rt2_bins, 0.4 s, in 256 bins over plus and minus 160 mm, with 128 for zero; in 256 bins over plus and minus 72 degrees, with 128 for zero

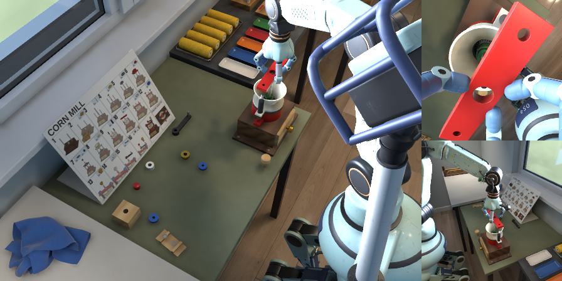R 347 -212 256, -4 0 -100, -100 -1 4, 35, tips 0 -32 133, 18 13 131, -18 13 131. Base. Camera 20 762 1190, 31 -54 -78, -86 -50 0

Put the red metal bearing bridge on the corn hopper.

0 128 127 109 128 128 128 220 128 128 128 128 128 128 128 128 128 128 128 128
